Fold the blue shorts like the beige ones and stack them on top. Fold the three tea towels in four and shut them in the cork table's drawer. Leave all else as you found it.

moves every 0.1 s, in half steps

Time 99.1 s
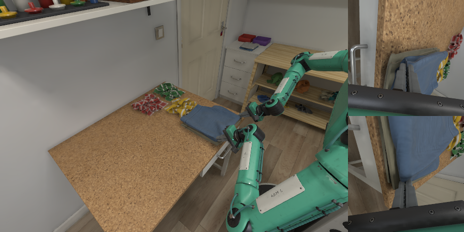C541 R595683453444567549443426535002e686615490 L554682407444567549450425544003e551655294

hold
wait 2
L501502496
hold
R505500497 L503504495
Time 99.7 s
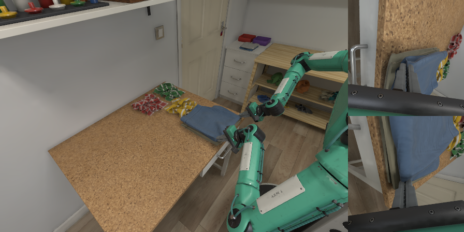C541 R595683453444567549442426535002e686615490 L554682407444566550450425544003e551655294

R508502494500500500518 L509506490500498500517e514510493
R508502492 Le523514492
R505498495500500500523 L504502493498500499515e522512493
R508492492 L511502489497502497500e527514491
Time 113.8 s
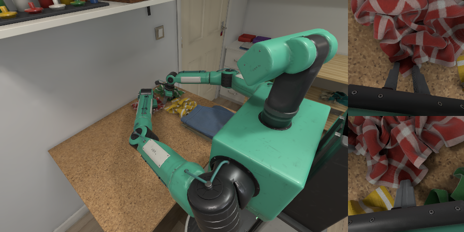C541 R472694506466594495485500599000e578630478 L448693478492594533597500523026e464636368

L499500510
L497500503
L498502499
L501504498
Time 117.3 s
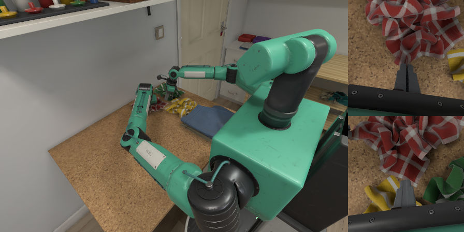C541 R476682503466594495485500599000e585624481 L449682474492594533597500523002e456633363

hold
R493510504500498500511
R483522510500494500523
R479526511500494500500
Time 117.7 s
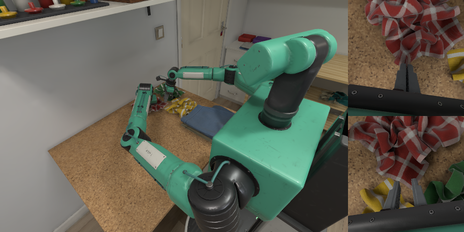C541 R474685504466594494483500599023e583625480 L449682474492594533597500523002e456633363

R483524510500494500511
R488520505502494501500
R493518502502494501500 L501496496
R496516499
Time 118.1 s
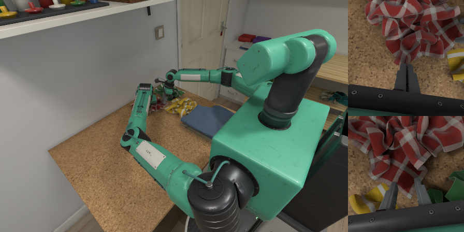C541 R471690506467594493478500598034e578628479 L449682474492594533597500523002e456633363

R499516498
R501516498
R502514499
R501512498
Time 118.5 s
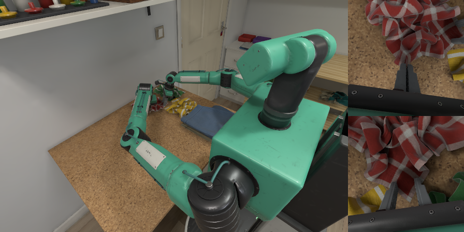C541 R471694506466594493478500598034e577630478 L449682474492594533597500523002e456633363

R501510498
hold
hold
R501510498501500498493
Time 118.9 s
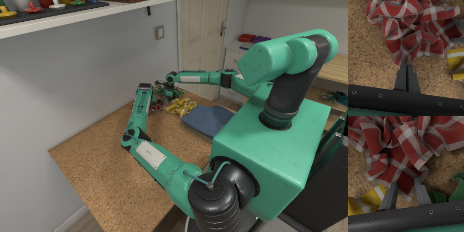C541 R471694506466594492478500598034e577630478 L449682474492594533597500523002e456633363

hold
hold
hold
R501510498500500500494
hold
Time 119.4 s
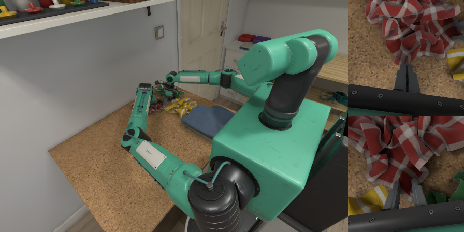C541 R471694506467594492478501598023e577630478 L449682474492594533597500523002e456633363

R502510499502500499493
hold
R502510499500500500494
hold
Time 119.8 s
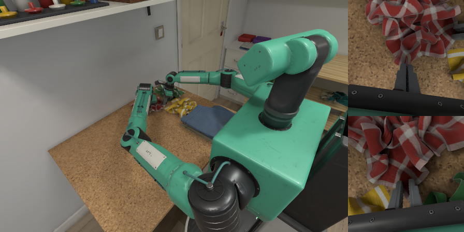C541 R471694506466594492478500598012e577630478 L449682474492594533597500523002e456633363

R502510501501500498494
R502510501501500498494
R501510498
hold
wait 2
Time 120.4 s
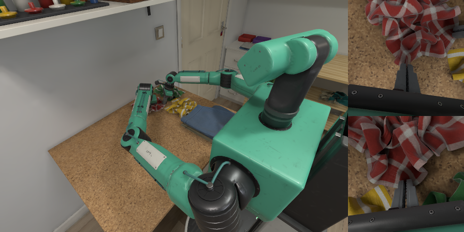C541 R471694506467594492478501598004e577630478 L449682474492594533597500523002e456633363

hold
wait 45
R504472491502502499500 L496480493
R507432483e513464512 L491462485500502500500
R506406477502504501495 L489452479
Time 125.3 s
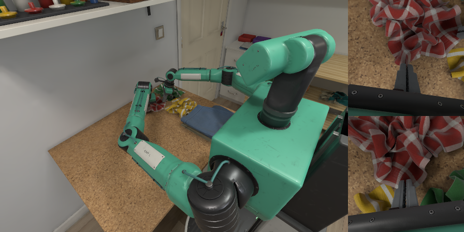C541 R472685504467594493480500598003e579626479 L448677473492594533597500523002e454632362

R508406469 L490454475
R506416469500502500500 L487456472500502500500
R502428468498502499500 L485458471
R501438465498504501500 L483458469502502499500
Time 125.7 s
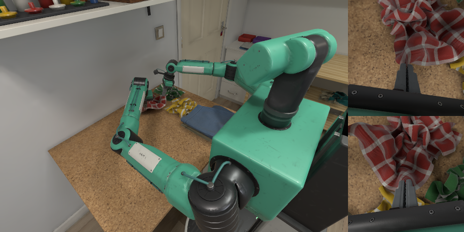C541 R473668498467594494482500598002e583619481 L445668467492594533598500522002e449629357

R500444461 L485456463502502499500
R496446453499502502500 L484456452502504501500e465488462
R493450448499502502500e496478501 L483456446502504501500e462486457
R490454444499502502500 L483456440504502501500
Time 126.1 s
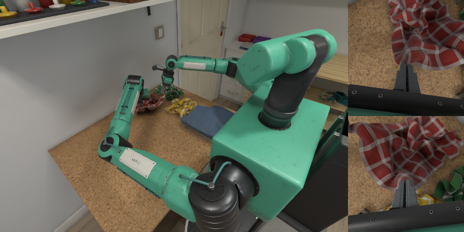C541 R472657488465593494484500599002e584615482 L441659457493593535598500520002e441627348

R489456441499502504500 L484454436
R486458436499502504500 L483456431502504501500
R484460434499504502500 L482458427502504499500
R483462431499504502500 L483458425502504499500
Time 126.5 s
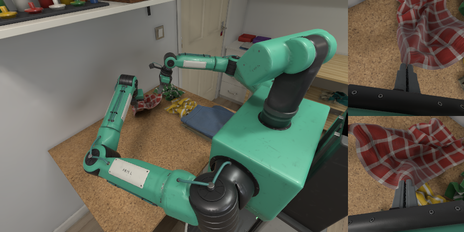C541 R469650477463593495486500599002e582612482 L438651444493592537598500518002e433626335

R483464429 L483460423502502501500
R483464429499502502500e472480495 L483460423502502501500
R483464429501502504500 L484462421502504501500e473490431
R483466429499502504500 L481462423
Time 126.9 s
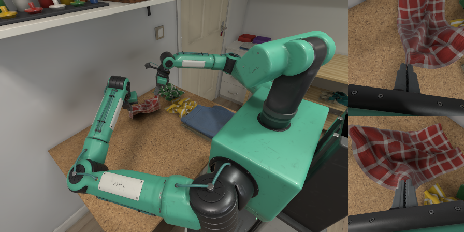C541 R465641460461592495488500599002e578607481 L434642426494592540599500516002e426625321

R485466430499502504500 L481462423502502501500
R485470432499502502500 L483470425502502499500
R484466434499502502500 L482468429504504499500
R485468432499502502500 L482468429
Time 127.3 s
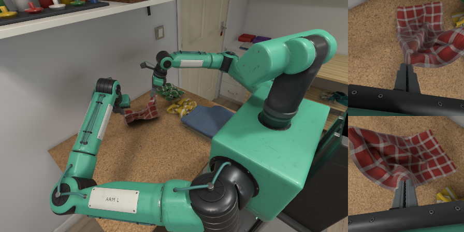C541 R461635446459591496489500599002e571604479 L430635410495591542599500514002e422623306

R487470432499502504500 L482468427502502501500
R487468430 L483468425502502501500
R486468428499500504500 L483470425502504501500
R484470428501502504500 L481470425504504501500
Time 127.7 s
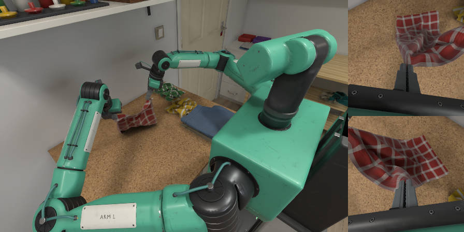C541 R458628431457590495490500600002e563601476 L426628394495590544599500512002e421622291

R486472428 L481470423
R486472428499502504500 L481470423502502499500
R484472426 L483472423502504499500e507486425
R484472426499502504500 L484474421502504501500
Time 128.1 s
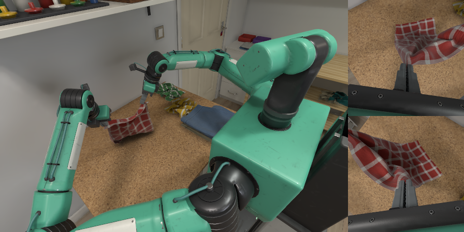C541 R454623417455589496492500600002e554597471 L422623380496589546599499510002e422619274

R484472426 L482474421504502501500
R484474426501502504500e451474464 L482474421504502501500
R485476424e452476463 L480474418502504501500
R485476424499500504500e452478461 L482474419502504501500
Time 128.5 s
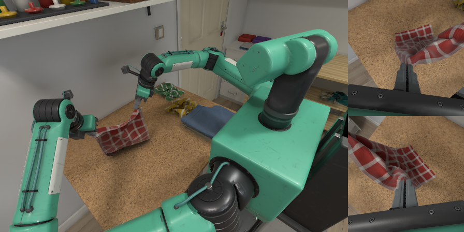C541 R450617398453588497493500600002e544591463 L416617360496588548600500508002e426617257

R483478423499502504500 L482476419502502501500
R484478421499502504500 L481478416502502501500
R484480426499502504500 L482480421502504499500
R492486452 L490486452502502499500
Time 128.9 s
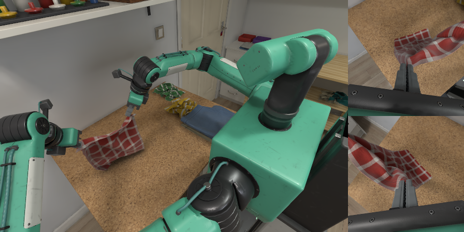C541 R446613382451587497494500600002e533587454 L412613343497587550600499506002e434613240

L500494485
hold
hold
hold
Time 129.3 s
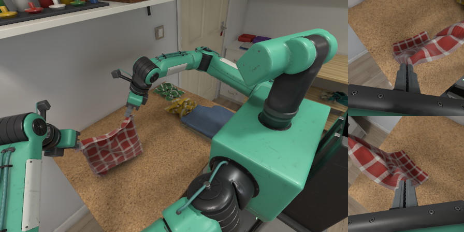C541 R446613382450587497494500600002e533587453 L412613343497587550600499506002e434612239

hold
hold
R506498500
L506498502
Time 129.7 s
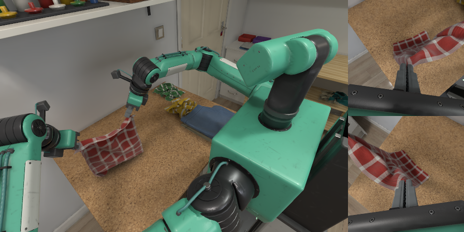C541 R446613381450587497494500600002e532587453 L412613342497587550600499506002e435612238

R504498501
hold
hold
L502496499
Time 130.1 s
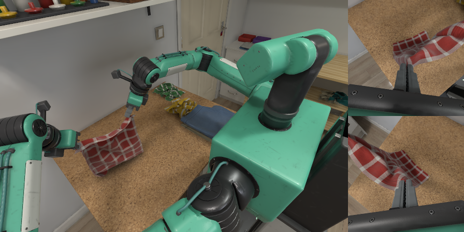C541 R446613381450587497494500600002e532587453 L412613343497587550600499506002e435612238

R504490501e501488498 L502488501e500490500
R504476501e501476498 L502476501e500478500
R504460501e499466498 L504462499e497470503
R504452499e497462497 L504450499e496466507
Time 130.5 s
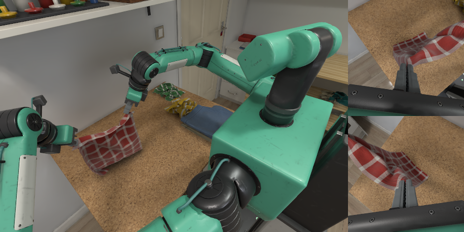C541 R446609382450587497494500600002e533582453 L412609342497587550600499506002e435608238

R502452499e497460497 L504450501e497462505
R502458501e497462497 L504458501e499462504
R504460501e498462499 L504460501e499462502
R504456499e498460499 L502456501e499458502
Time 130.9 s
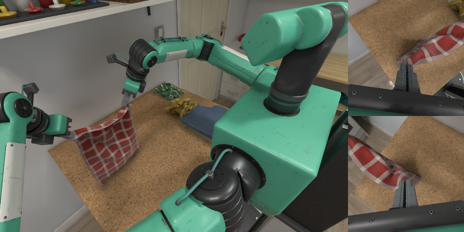C541 R446598382451587497494500600002e533573453 L412598343497587550600499506002e434599239

R504452499e499456498 L504450501e499456502
R504456501e499460498 L504456499e499460502
R504460501e498464499 L504460499e499466502
R502458501e498462499 L502458501e499462502
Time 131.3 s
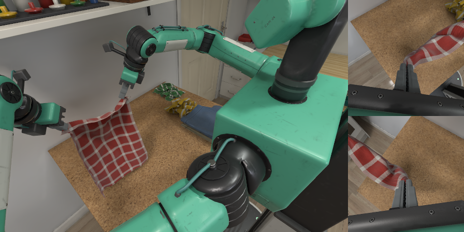C541 R446590382450587497494500600002e533564453 L412590342497587550600499506002e434590239

R502456501e497458497 L502454501e499458502
R504454499e499458498 L504454501e499458502
R504458499e498462499 L504458499e499462502
R504466499e498466499 L504466499e501462498
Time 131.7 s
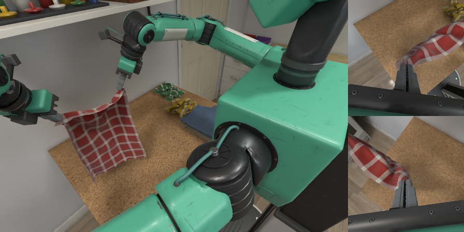C541 R446581381450587497494500600002e533554452 L412581342497587550600499506002e434581239

R504478501e498476501 L504478501e503470497
hold
hold
hold
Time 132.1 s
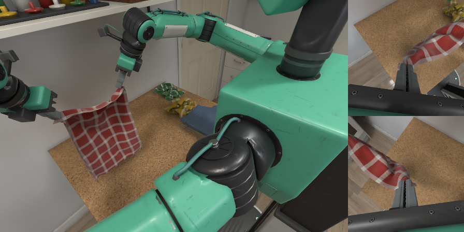C541 R446579382451587497494500600002e533551453 L412579343497587550600499506002e435577238

hold
R504496499
hold
hold
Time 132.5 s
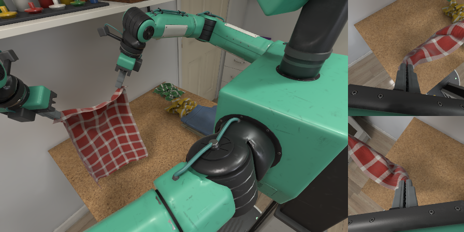C541 R446578381450587497494500600002e533551453 L412578343497587550600499506002e435577238

hold
hold
hold
hold
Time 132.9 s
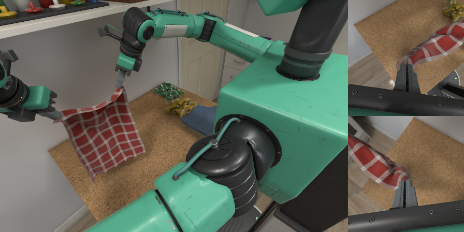C541 R446578381450587497494500600002e533551453 L412578343497587550600499506002e435577238

hold
hold
hold
hold
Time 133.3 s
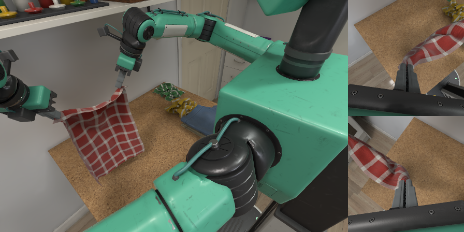C541 R446578381450587497494500600002e533551453 L412578343497587550600499506002e435577238

hold
hold
hold
hold
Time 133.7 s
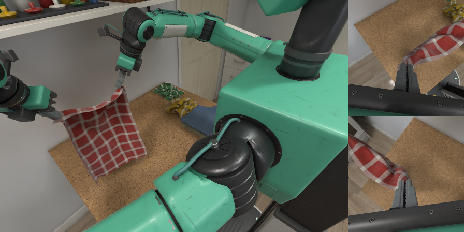C541 R446578381450587497494500600002e533551453 L412578343497587550600499506002e435577238

hold
hold
hold
hold
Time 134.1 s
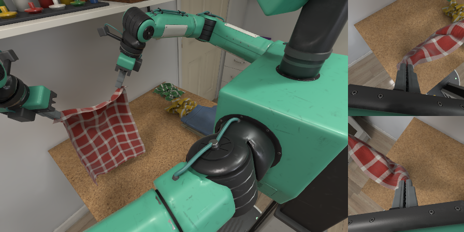C541 R446578381450587497494500600002e533551453 L412578343497587550600499506002e435577238

hold
hold
hold
hold
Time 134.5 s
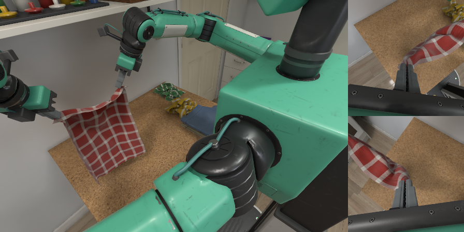C541 R446578381450587497494500600002e533551453 L412578343497587550600499506002e435577238

hold
R507498504 L499496496
R511496507 L494494490
R512496509 L495494488501500502500
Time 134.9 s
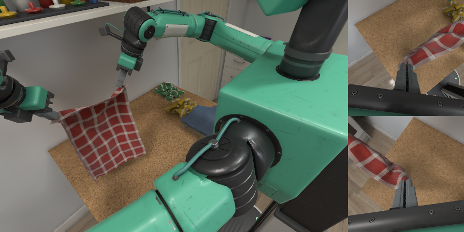C541 R447578382450587497494500600002e533551454 L411578341497587550600499506002e435577238

R514496510 L495496488
R514496508 L495496488
R513498507502498501500 L494496490
R507498506 L496496493
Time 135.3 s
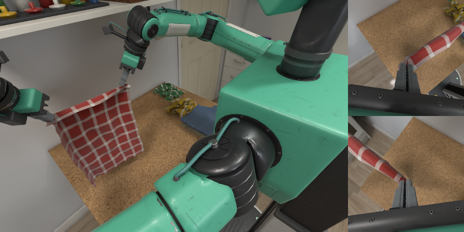C541 R449578384450587497493500600002e535552455 L409578339497586550600500506002e436576235

hold
hold
hold
hold
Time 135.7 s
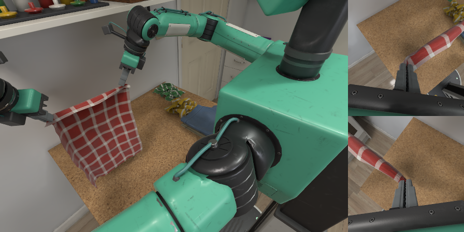C541 R449578384450587497493500600002e535552455 L409578339497586551600500506002e437576235

hold
hold
hold
hold
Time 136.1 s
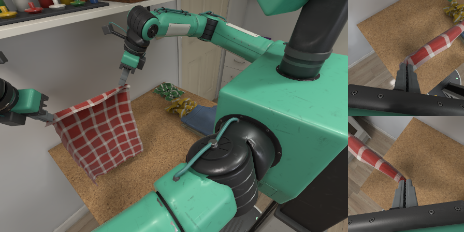C541 R449578384450587497493500600002e535552455 L409578339497586551600500506002e437576235

hold
hold
hold
hold
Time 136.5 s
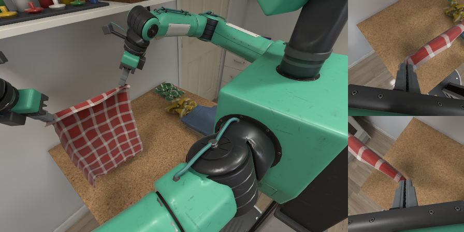C541 R449578384450587497493500600002e535552455 L409578339497586551600500506002e437576235

hold
hold
hold
hold
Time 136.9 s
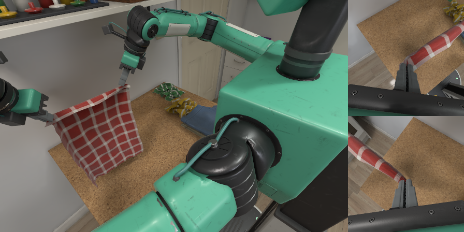C541 R449578384450587497493500600002e535552455 L409578339497586551600500506002e437576235

hold
hold
hold
hold
hold
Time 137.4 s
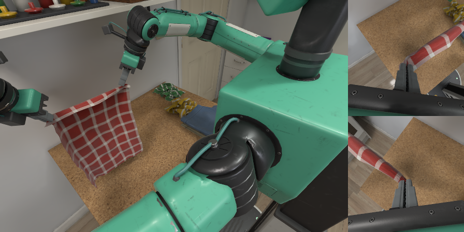C541 R449578384450587497493500600002e535552455 L409578339497586551600500506002e437576235

hold
hold
hold
hold
hold
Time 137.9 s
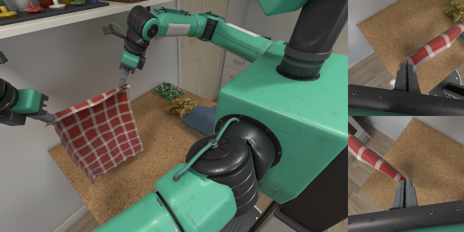C541 R449578384450587497493500600002e535552455 L409578339497586551600500506002e437576235

R521510489 L519508484
R536524474 L534522474
R537530470 L537528470
R531532475 L529530475
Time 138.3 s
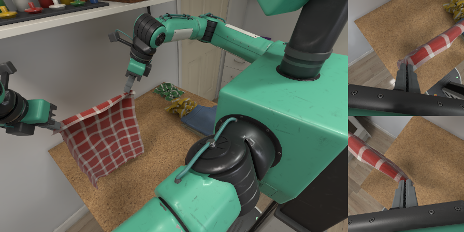C541 R454583379450586497493500600002e535553456 L415583334497586551600500506002e442574228

R521538485 L521536485
R512542493 L512540493
R504546501 L502544501
R498550506e501524504 L497548505
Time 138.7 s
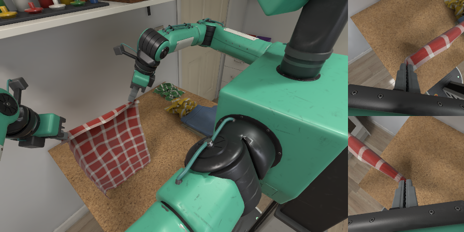C541 R455592377450587497493500600002e534558456 L416592333497586550600500506002e447571222

R493550513 L491552510
R488548515 L486550513
R485544519 L483542516
R482538520 L483536518
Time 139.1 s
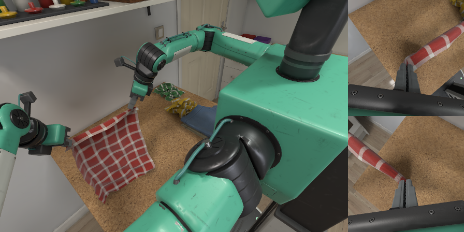C541 R452602381450587497493500600002e535564457 L413603337497586550600500506002e446574223

R481532524 L478530521
R479528525 L475528522
R474526528 L474526526e478524529
R471526530 L472524528e477524531
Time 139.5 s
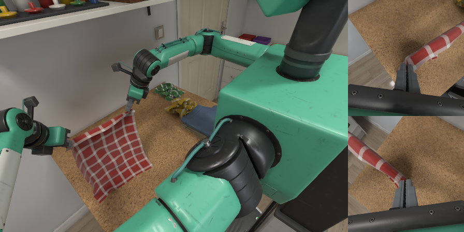C541 R447608385450587497493500600002e535568458 L408608341497586550600500506002e442578228

R471526532 L470524527e476524537
R471526532 L470524529e475524539
R469526531 L470524529e478526538
R470526529 L470526529
